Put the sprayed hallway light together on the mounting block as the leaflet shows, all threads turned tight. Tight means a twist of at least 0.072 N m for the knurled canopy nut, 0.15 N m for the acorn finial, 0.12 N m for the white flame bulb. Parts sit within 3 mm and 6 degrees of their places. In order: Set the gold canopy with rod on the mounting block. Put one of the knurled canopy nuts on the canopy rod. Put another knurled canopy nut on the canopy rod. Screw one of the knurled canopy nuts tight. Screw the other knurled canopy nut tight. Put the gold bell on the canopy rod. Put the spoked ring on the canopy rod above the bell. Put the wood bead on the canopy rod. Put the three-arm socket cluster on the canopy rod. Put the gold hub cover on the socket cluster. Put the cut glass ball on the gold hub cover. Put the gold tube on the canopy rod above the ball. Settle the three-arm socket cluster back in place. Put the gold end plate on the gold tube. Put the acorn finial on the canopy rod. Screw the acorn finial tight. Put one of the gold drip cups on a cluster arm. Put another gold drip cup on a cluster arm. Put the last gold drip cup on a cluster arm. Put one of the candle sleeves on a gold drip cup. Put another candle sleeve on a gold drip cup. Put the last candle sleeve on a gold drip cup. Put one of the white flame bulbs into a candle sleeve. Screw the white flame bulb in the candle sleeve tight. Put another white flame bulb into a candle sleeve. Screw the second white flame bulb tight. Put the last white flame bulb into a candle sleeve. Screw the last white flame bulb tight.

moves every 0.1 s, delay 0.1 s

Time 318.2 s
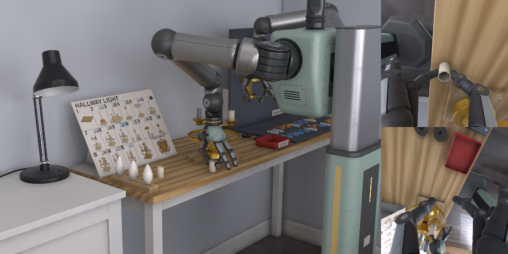C513 R574598833497600496594502467033t500474645i523602629m500524646r477597634e648509836 L522644745500600500421500562019t500519645i523412641m500483646r477414640e481529700

R522504527504500497500r500506495 Lr500505503
R515502517503500497500 Li500502501r500505503
R507500508r500506494 Li500501500r500505503
R502499501r500503497
Li500502501r500503502
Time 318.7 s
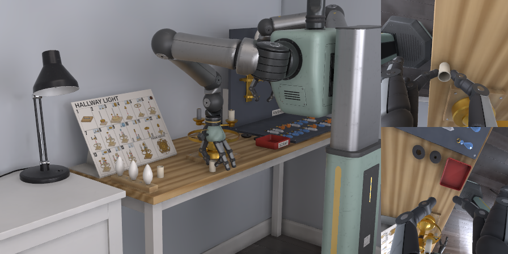C513 R581600842500600499595499467033t500474645i523603629m500524646r477600631e652511836 L522644745500600500422500562019t500519645i523415642m500483646r477420644e481529700

Rr500502498 Li500504502r500502501
hold
R500499499
Li500503501
R499499499
hold
Li500502501
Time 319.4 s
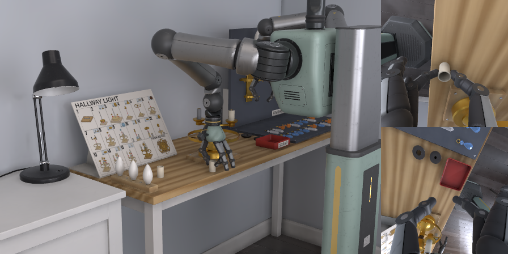C513 R580600842500600499595499467033t500474645i523603629m500524646r477600632e651511836 L522644745500600500421500562019t500519645i523421645m500483646r477422645e481529700

hold
hold
L499490499e501490499
L496479499500502500500
L487472500500507501500
L476469502500512500500
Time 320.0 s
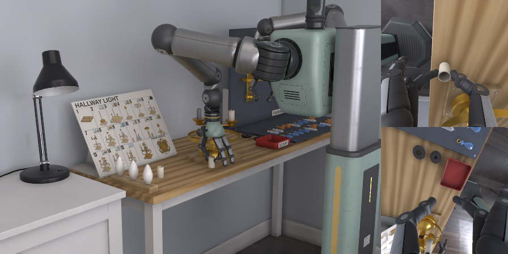C513 R580600842500600499595499467033t500474645i523603629m500524646r477600632e651511836 L519637745500600500424500566019t500519645i523423645m500483646r477422645e481522697

L467464504500517500500
L460459507500522500500
L465456517500526500500
R501499499 L474455529500528500500e513470507
L488459540500528501500
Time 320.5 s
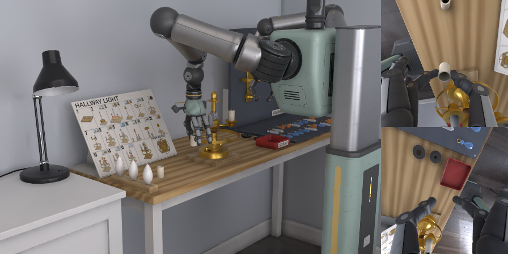C513 R580599841500600500595499467033t500474645i523603629m500524646r477600632e651510836 L502615753501600500457500590019t500519645i523423645m500483646r477422645e483508690

L498462548500528501500
L507467551500526501500
L512470554500525500500
L515473552500523500500
L515474551501522500500
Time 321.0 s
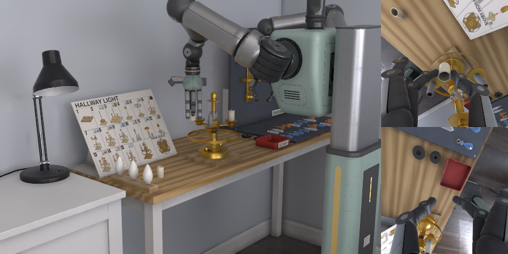C513 R581600842500600499595499467033t500474645i523603629m500524646r477600632e651510836 L505598782501600500504500600019t500519645i523423645m500483646r477422645e498498711

L513478544501519501500
L511482536501516501500
L508489524500512500500
L504497514500507500500
L501501506501503500500
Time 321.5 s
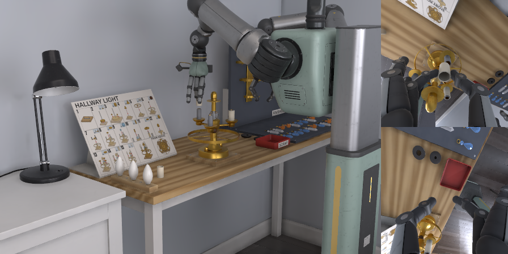C513 R581600842500600499595500467033t500474645i523603629m500524646r477600632e651510836 L510591800500600500530500595019t500519645i523423645m500483646r477422645e512497725

L501501502501502500500
hold
L501499499
hold
hold
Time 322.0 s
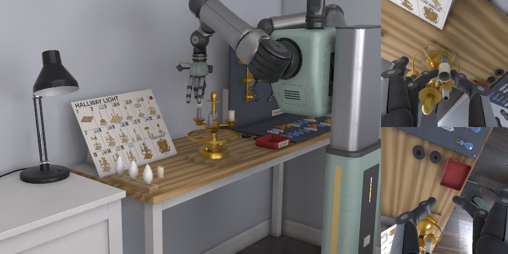C513 R581600842500600499595500467033t500474645i523603629m500524646r477600632e651510836 L510591801500600500532500595019t500519645i523423645m500483646r477422645e512497726

hold
hold
hold
L500499498
L499499497
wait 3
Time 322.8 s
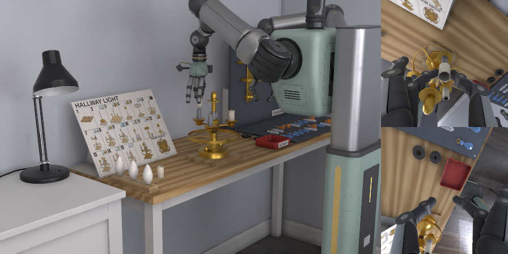C513 R581600842500600499595499467033t500474645i523603629m500524646r477600632e651510836 L510591800500600500532500595019t500519645i523423645m500483646r477422645e512497725

L500505498
L500510498
L500511498
L500508499
L500505499
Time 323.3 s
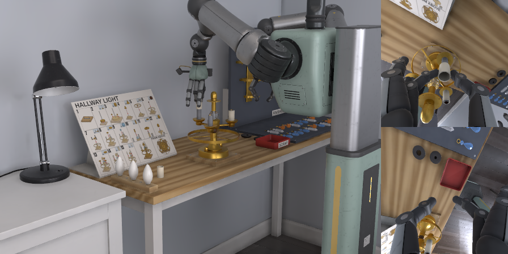C513 R581600842500600499595499467033t500474645i523603629m500524646r477600632e651510836 L510595800500600500532500595019t500519645i523423645m500483646r477422645e511499726

hold
L500499498
hold
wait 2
L500508498
L500517498
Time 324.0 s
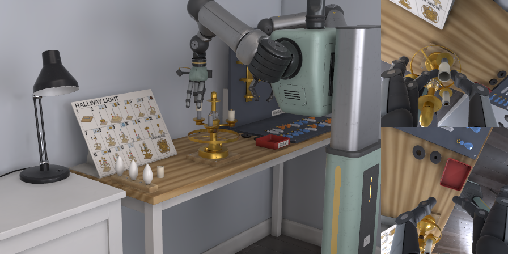C513 R581600842500600499595500467033t500474645i523603629m500524646r477600632e651510836 L510596800500600500532500595019t500519645i523423645m500483646r477422645e510500726

L500518499
L500515499e502508506
L500511499
L500507498
L500503498
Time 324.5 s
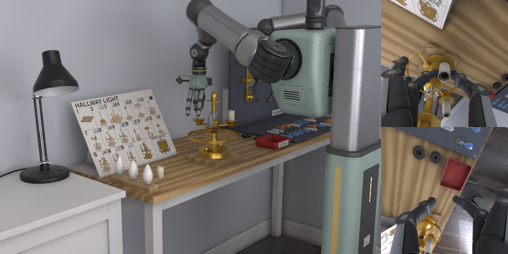C513 R581600842500600499595499467033t500474645i523603629m500524646r477600632e651511836 L510604800500600500532500595019t500519645i523423645m500483646r477422645e510504728

hold
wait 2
Lt500493498m500510497
L500499498t500498499m500504499
Lt500501500m500499500
L500497499
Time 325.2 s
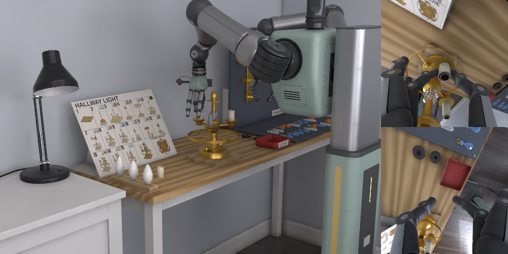C513 R581600842500600499595499467033t500474645i523603629m500524646r477600632e651511836 L510605800500600500532500595020t500519645i523423645m500482646r477422645e510504728

L500487499t500501500m500499500
L498476498500499500500t500501500
L489471494500497500500t500503500m500497500
L477474489500493500500t500506500i500492496m500495500r500492496
L464491477500488500500i500486492r500485492
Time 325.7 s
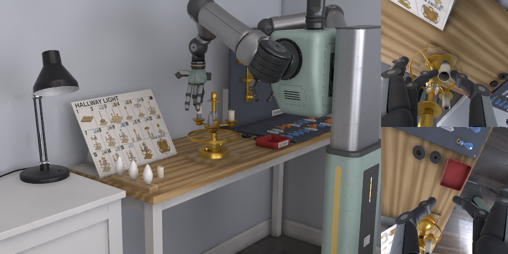C513 R581600842500600499595500467033t500474645i523603629m500524646r477600632e651511836 L508597800500600500530500595024t500522645i523423645m500480646r477422645e510500726

L456510463500483500500i500486492r500481488
L461525451500481500500i500487491r500487491
L471531446500482500500i500488492m500499500r500490492
L479534443500482500500i500491493r500493495
L483535444500483500500i500494495r500495496
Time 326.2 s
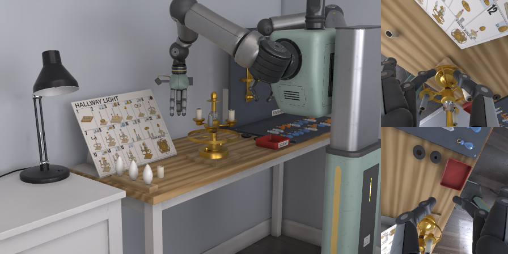C513 R580600842500600499595499467033t500474645i523603629m500524646r477600632e651511836 L487605777500600500498500600034t500527645i523402633m500475646r477401632e491504704

L483536443500483500500e469527455
L483537442500482500500i500498498e472530453
L483536443500482500500e477534452
L484535444500483500500
L485532449500485500500
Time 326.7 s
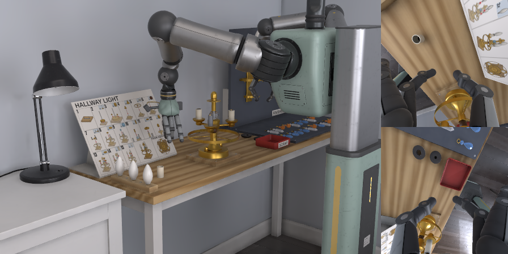C513 R580600842500600499595499467033t500474645i523603629m500524646r477600632e652511836 L478625747500600500465500594034t500527645i523398629m500475646r477398629e477520677

L488527457500487500500e493522465
L492520468500491500500e495522472
L494512480500494500500e497517482
L497506489e499507492
L499503494499498500500
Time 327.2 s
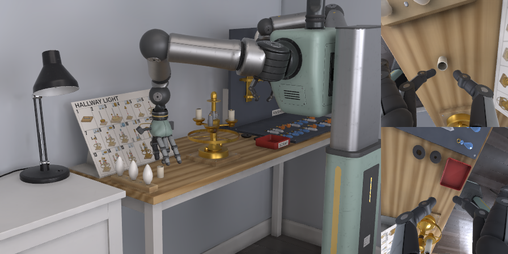C513 R580599841500600499595499467033t500474645i523603629m500524646r477600632e651510836 L473636729500600501449499586034t500527645i523398629m500475646r477398629e475528663

hold
hold
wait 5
L501499500
hold
L501500500
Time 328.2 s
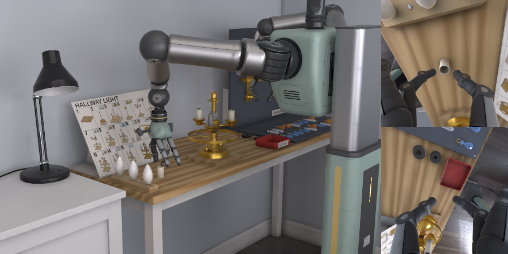C513 R580600842500600499595499467033t500474645i523603629m500524646r477600632e651510836 L473636729500600500448500585034t500527645i523398629m500475646r477398629e475528664

hold
hold
L502507500
L503514500
L503516499
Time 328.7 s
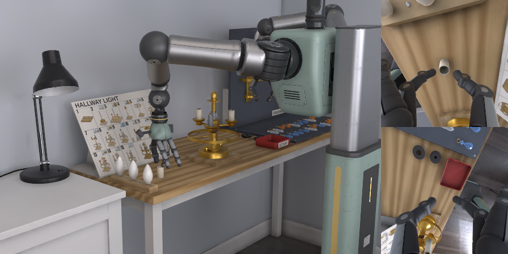C513 R580599842500600499595499467033t500474645i523603629m500524646r477600632e651510836 L473640729500600500448500585034t500527645i523398629m500475646r477398629e475530665

L501512499
L501508499501500501500
L501504499
L501501499
hold
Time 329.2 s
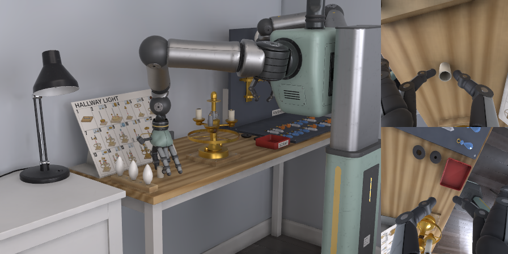C513 R580600842500600499595499467033t500474645i523603629m500524646r477600632e651510836 L474644729500600500448499585034t500527645i523398629m500475646r477398629e474532666

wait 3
Lt500497500m500503500
Lt500493500m500506500
Lt500495500m500509500
Lt500495500m500505500
Lt500495500m500505500
Lt500499499m500502499
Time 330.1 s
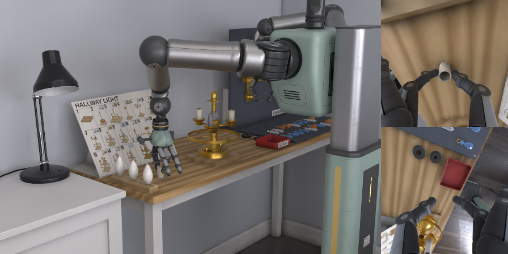C513 R580600842500600499595499467033t500474645i523603629m500524646r477600632e651510836 L474644729500600501448499585022t500521645i523398629m500482647r477398629e474532666

Lt500496498i500502502m500508497r500502502
Lt500493497i500505504m500513495r500506505
Lt500491497i500506505m500514495
Li500506505r500506505
Lt500491497i500506505r500506505
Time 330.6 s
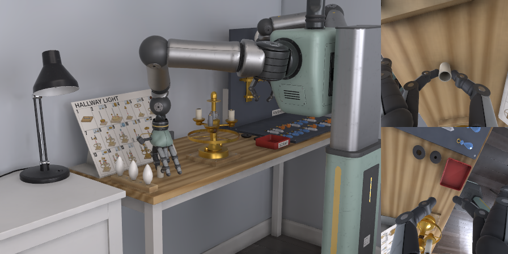C513 R580600842500600499595499467033t500474645i523603629m500524646r477600632e651510836 L474644729500600501448499585019t500520644i523402633m500484646r477403634e474532666

Li500507505r500507505
Li500507504r500507505
L501494500i500507504
L502484501i500507504r500504503
L508476506i500507504
